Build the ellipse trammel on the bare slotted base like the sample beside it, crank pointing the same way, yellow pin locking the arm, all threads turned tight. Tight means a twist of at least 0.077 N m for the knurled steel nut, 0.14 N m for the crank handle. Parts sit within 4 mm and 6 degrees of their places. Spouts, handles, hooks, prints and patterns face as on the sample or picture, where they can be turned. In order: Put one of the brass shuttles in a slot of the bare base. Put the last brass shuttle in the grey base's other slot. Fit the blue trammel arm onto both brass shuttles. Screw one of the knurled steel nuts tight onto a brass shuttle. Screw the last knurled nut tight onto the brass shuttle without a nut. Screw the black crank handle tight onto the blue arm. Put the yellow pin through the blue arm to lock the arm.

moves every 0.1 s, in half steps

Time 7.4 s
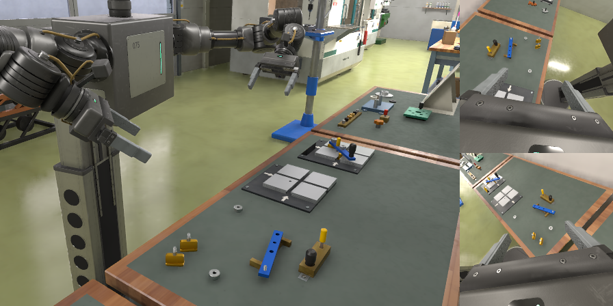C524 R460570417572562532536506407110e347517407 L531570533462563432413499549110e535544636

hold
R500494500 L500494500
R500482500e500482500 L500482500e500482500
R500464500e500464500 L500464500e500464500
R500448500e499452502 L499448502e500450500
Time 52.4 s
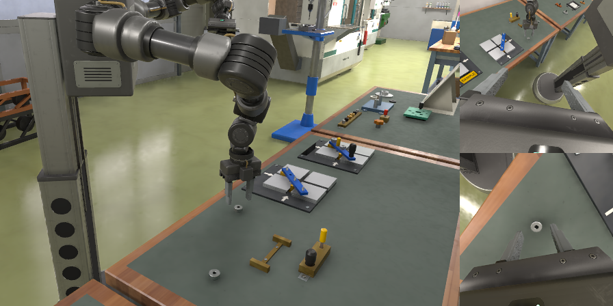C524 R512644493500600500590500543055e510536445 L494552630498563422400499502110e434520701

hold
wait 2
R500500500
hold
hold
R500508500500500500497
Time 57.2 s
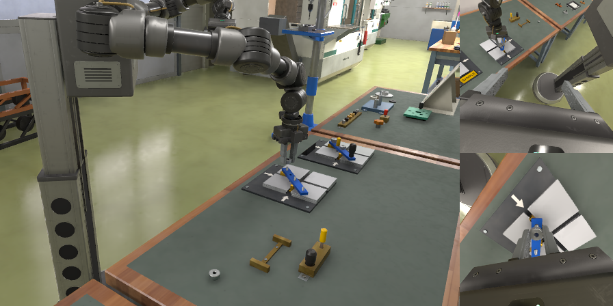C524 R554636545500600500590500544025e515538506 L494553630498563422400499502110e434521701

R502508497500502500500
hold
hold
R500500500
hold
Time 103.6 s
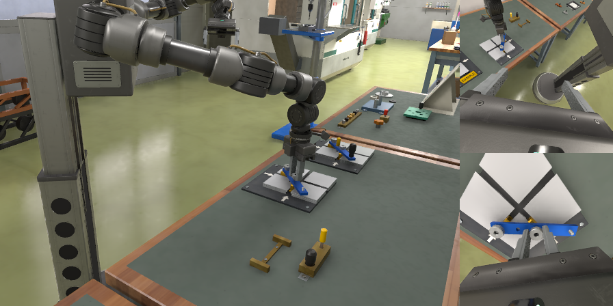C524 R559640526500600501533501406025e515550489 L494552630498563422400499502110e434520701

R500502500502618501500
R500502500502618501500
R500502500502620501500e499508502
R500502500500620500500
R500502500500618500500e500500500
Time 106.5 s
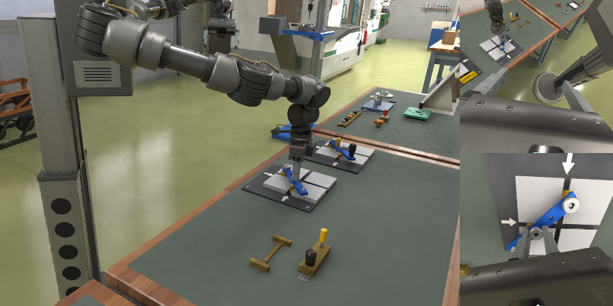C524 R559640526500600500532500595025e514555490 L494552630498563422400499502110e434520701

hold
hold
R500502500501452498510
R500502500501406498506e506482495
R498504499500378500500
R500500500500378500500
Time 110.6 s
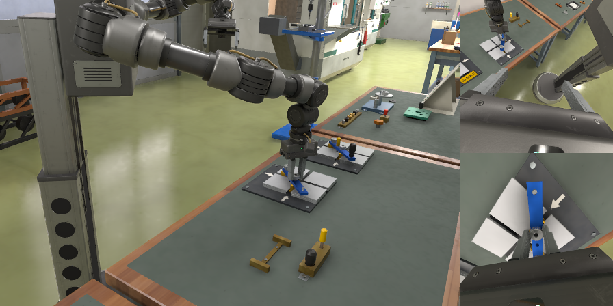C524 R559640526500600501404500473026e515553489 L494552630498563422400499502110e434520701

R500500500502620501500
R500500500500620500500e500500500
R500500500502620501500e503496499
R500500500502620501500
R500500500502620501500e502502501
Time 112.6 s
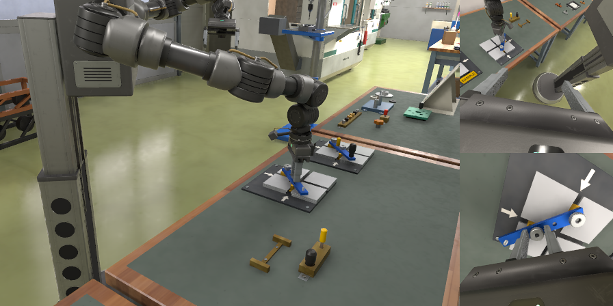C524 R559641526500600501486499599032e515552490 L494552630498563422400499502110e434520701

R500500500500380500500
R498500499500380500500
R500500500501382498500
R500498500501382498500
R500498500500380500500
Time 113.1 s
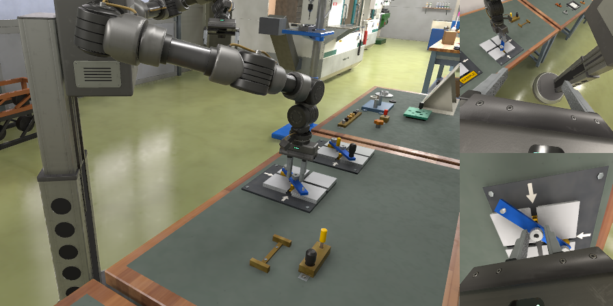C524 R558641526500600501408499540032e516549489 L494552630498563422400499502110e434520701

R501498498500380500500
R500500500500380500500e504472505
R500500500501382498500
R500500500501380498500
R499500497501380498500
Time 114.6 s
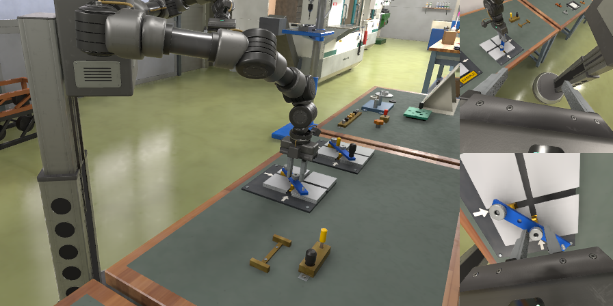C524 R559641526500600501589501454032e518537492 L494552630498563422400499502110e434520701

R498500499500396500491e500504500
R500500500500470500500
R500500500500556500500
R500500500500608500500
R500500500500620500500
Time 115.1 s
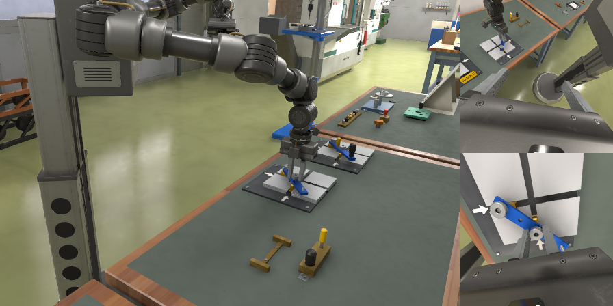C524 R559641526500600501581501441026e517540491 L494552630498563422400499502110e434520701

R500500500500622500496
R498500499499622502500
R499500497499620502500
R500500500500618500500
R500500500500620500500
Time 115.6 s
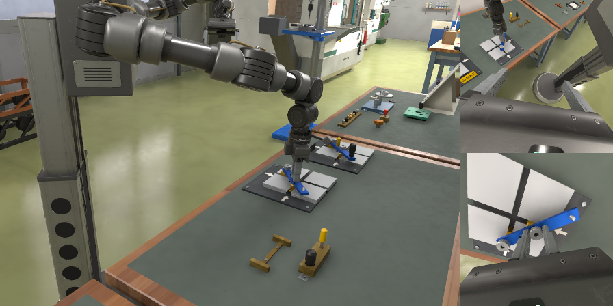C524 R559641526500600501491501400026e516547490 L494552630498563422400499502110e434520701

R500500500500620500500
R500500500499622502500
R500500500499620502500
R500500500502620501500
R500500500500620500500
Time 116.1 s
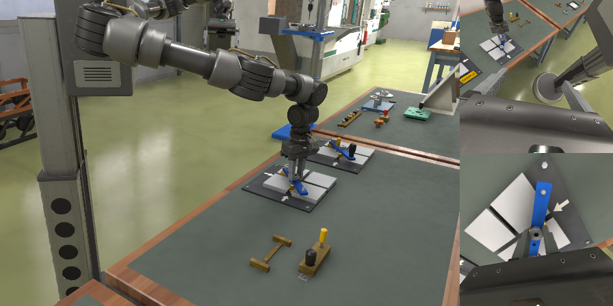C524 R559641526500600501410500456026e515552490 L494552630498563422400499502110e434520701

R498500499500620500500e498510499
R500500500500620500500
R500500500502620501500e499502497
R500500500502620501500
R500500500502620501500e501500498
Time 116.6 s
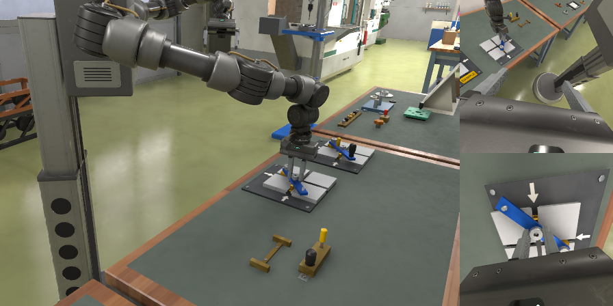C524 R559641526500600501416500555026e514554490 L494552630498563422400499502110e434520701

R500500500502620501500e503496499
R500500500502620501500
R499500502500620500500e500502500
R499500502500620500500
R499500502502620501500
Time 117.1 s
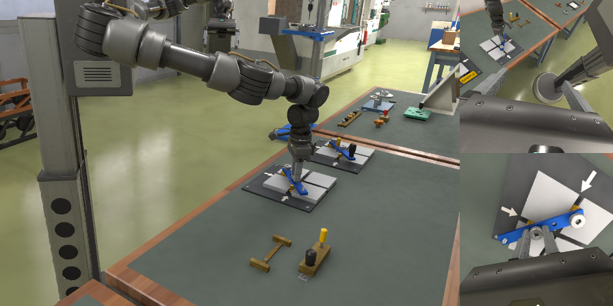C524 R559641526500600500503500600026e514554490 L494552630498563422400499502110e434520701

R498500499502622501500
R500500500502612501500
R500500500502574501500
hold
hold
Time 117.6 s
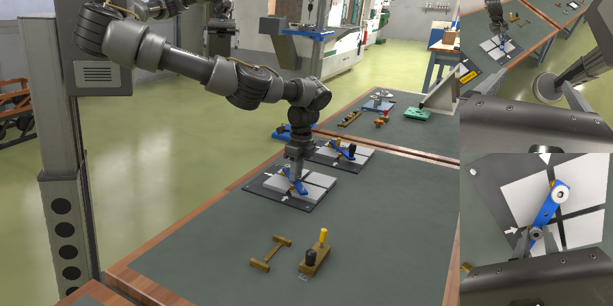C524 R559641526500600501562500578026e513557490 L494552630498563422400499502110e434520701

hold
R499500502500454500510
R499500502501410498506
R500500500501384498500e507478493
R499500497500382500500
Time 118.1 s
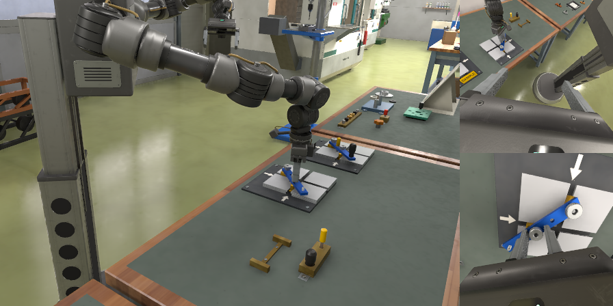C524 R559641526500600501508499600032e514555490 L494552630498563422400499502110e434520701

R499500497500380500500
R497500501500380500500e506478499
R500498500501380498500
R500498500500380500500
R501500498500380500500
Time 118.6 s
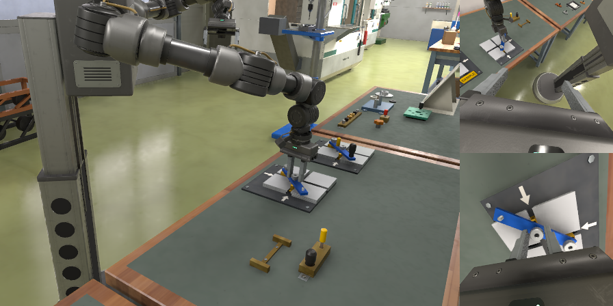C524 R559641526499600501419499559032e515549490 L494552630498563422400499502110e434520701

R500500500501380498500
R500500500501382498500
R499500497499382497500
R500500500499380497500e508472506
R500498500500380500500
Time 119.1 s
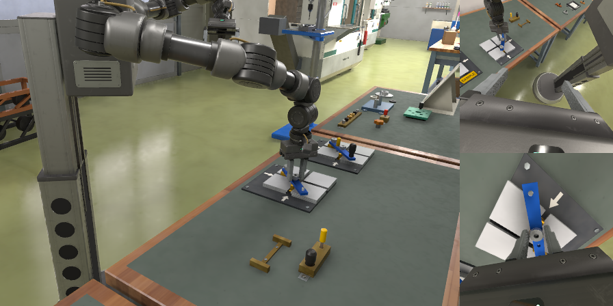C524 R559641526500600501408500462032e517544490 L494552630498563422400499502110e434520701

R500498500500382500500
R500500500500382500500
R501500498501382498500
R500500500501382498500
R501498498501382498500e503490502
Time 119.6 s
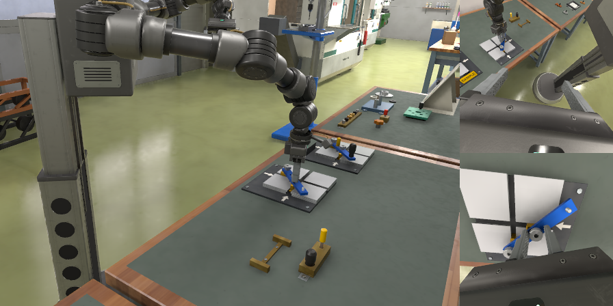C524 R559641526500600501483501401032e517538492 L494552630498563422400499502110e434520701

R497500501500380500500e499498502
R500500500498380499500e497504498
R500500500499380497500
R500500500501380498500e501498498
R500498500500396500492e498504499
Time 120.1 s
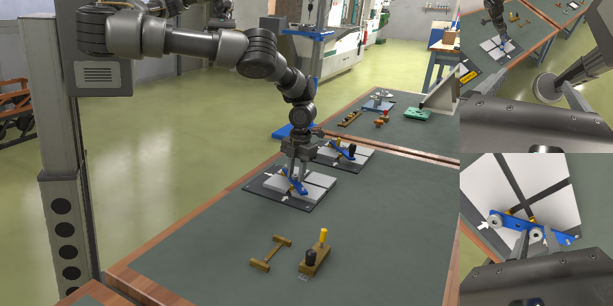C524 R559641526500600501575501434032e518537492 L494552630498563422400499502110e434521701

R498500499500472500500
R500500500500556500500
R501500498500608500500
R500500500502618501500
R500500500502620501500
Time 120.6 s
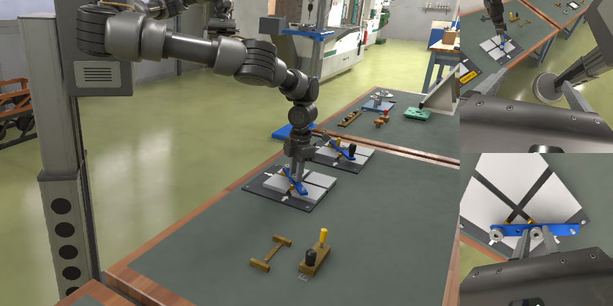C524 R559641526500600501528501404026e517542490 L494552630498563422400499502110e434520701

R500500500499620502497
R500500500499620502500
R500500500500620500500
R498500499500620500500
R498500499500620500500
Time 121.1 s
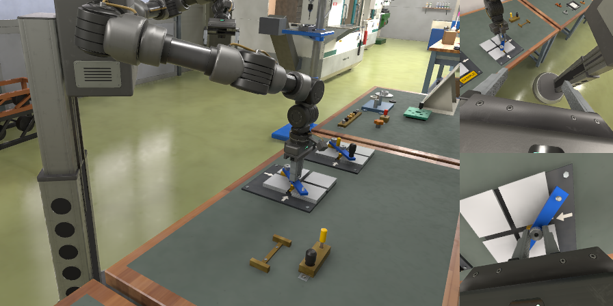C524 R559641526500600500432500426026e516548490 L494552630498563422400499502110e434520701

R500500500502620501500
R500500500502620501500
R500500500502620501500
R500500500500620500500
R500500500499620502500
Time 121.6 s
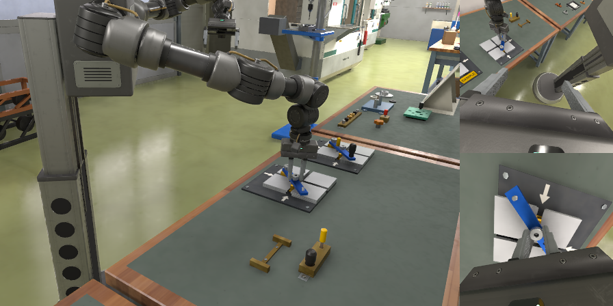C524 R559641526500600501402500520026e514553489 L494552630498563422400499502110e434520701

R500500500499620502500e497502505
R500500500502620501500
R500500500500620500500
R500500500500620500500
R500500500500618500500
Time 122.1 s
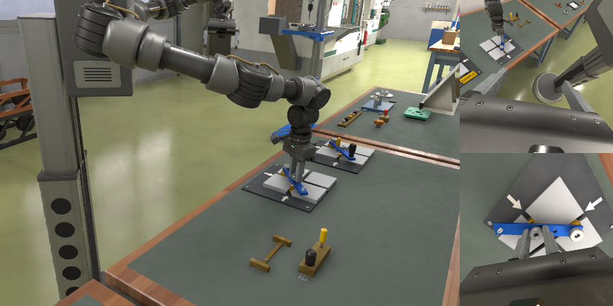C524 R559641526500600500466500594026e514556491 L494552630498563422400499502110e434520701

R500500500502620501500
R500500500502620501500
R500500500500622500500
R499500502500612500500
R499500502500574500500
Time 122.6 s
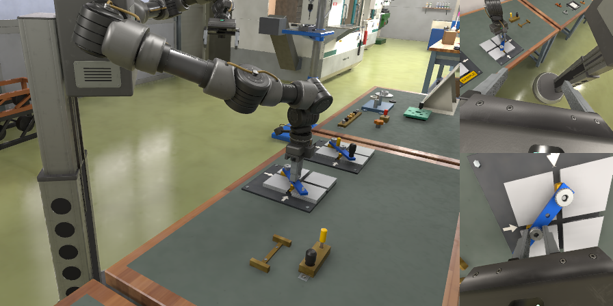C524 R559641526500600500560500580026e512559491 L494552630498563422400499502110e434520701

hold
R500500500503506499500
hold
hold
hold
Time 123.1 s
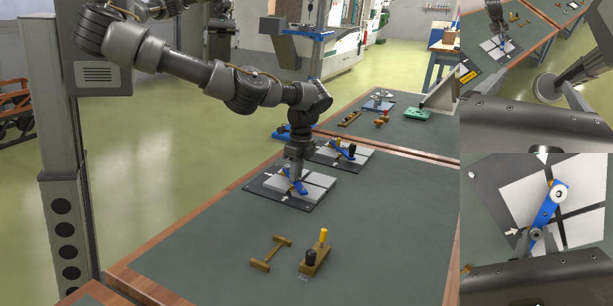C524 R559641526500600501565499576026e512560490 L494552630498563422400499502110e434520701

R500500500500454500506
R500500500500410500500
R500500500500384500500
R500500500501382498500e506482495
R500500500501380498500
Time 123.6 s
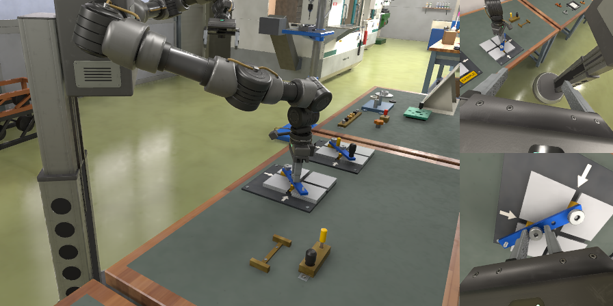C524 R559641526500600501492499600032e513557491 L494552630498563422400499502110e434520701

R498500499499380497500
R500498500500382500500e507474500
R498500499500382500500
R501498498500382500500
R500500500501380498500
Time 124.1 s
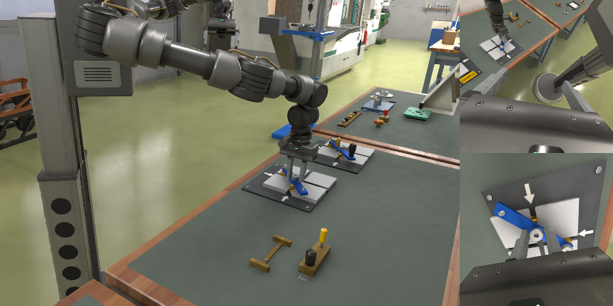C524 R559641526499600501411499546032e515552490 L494552630498563422400499502110e434520701

R500498500501380498500
R498500499498382499500
R500498500498382499500
R499500502500382500500
R500500500501382498500
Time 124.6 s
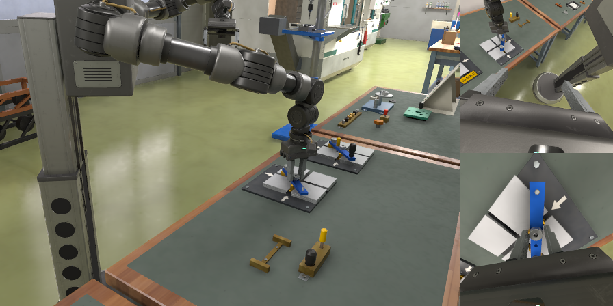C524 R559641526499600501414500449032e516548490 L494552630498563422400499502110e434520701

R501500498501382498500
R501500498501382498500e506472502
R500498500500382500500
R498498499500382500500
R500500500500382500500
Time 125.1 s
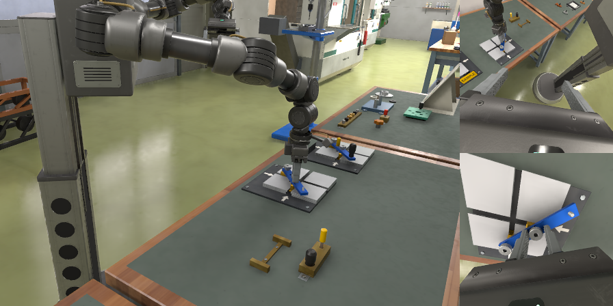C524 R559641526499600501498501400032e517542491 L494552630498563422400499502110e434520701

R500500500501382498500
R500500500501380498500
R500498500501382498500e502488501
R500500500500396500492
R500500500500472500500
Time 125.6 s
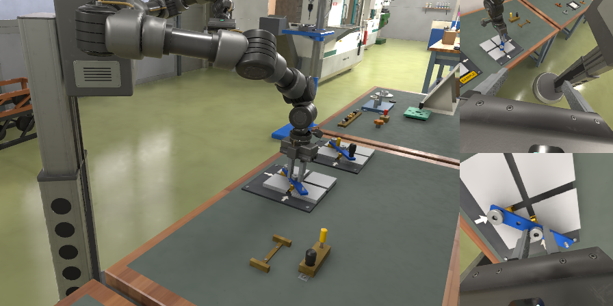C524 R559641526499600501579501439026e517538493 L494552630498563422400499502110e434520701

R500500500500556500500
R500500500500610500497
R501500498500620500500
R499500497500622500500
R498500499500622500500
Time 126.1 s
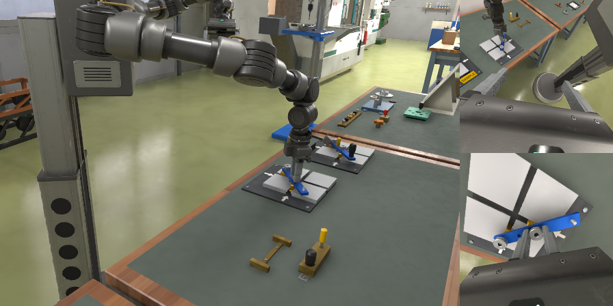C524 R559641526500600501501501400025e517543491 L494552630498563422400499502110e434520701

R500500500499622502500
R500498500499620502500
R500500500500618500500
R500500500500620500500
R500500500502620501500
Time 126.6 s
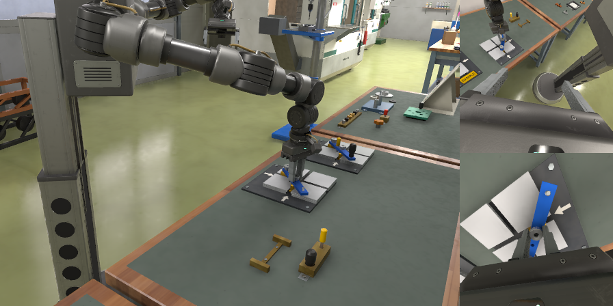C524 R559641526500600501415500447025e516549490 L494552630498563422400499502110e434520701

R500500500502620501500
R500500500499620502500
R500500500499620502500
R500500500500620500500
R500498500500616500500
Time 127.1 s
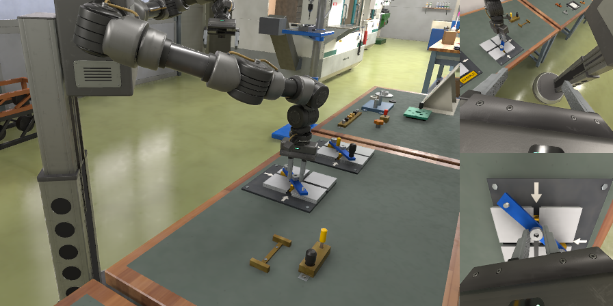C524 R559641526500600501410500544026e514554490 L494552630498563422400499502110e434520701

R500500500500482500505
hold
hold
hold
hold
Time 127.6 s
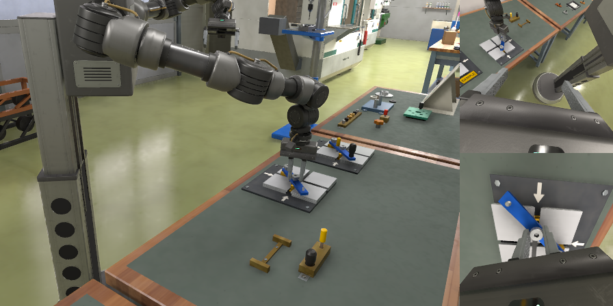C524 R559641526500600500404500528025e514554490 L494552630498563422400499502110e434520701

R500500500500514500507
R500500500500530500500
R498500499500540500500
R498500499500542500500
R498500499500542500500
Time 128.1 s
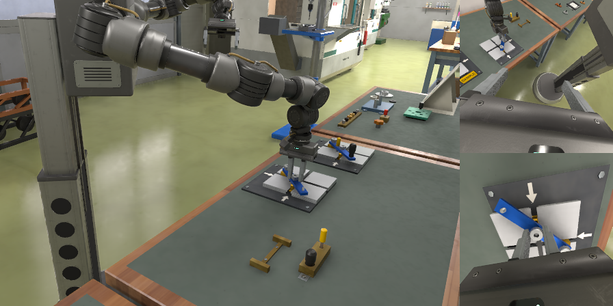C524 R559641526500600500415500552026e514555490 L494552630498563422400499502110e434520701

R500500500500538500500
R500500500500526500500
hold
hold
hold
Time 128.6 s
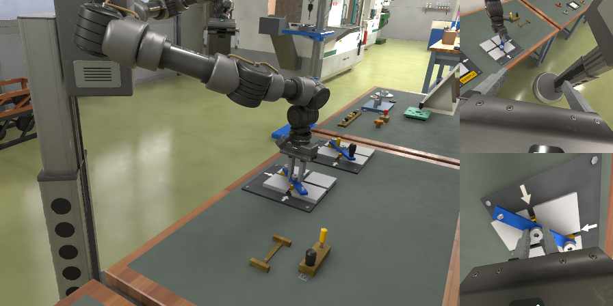C524 R559641526500600500424500565025e514555490 L494552630498563422400499502110e434520701

R500500500500514500500
R500500500500526500500
R498500499500522500500
hold
hold
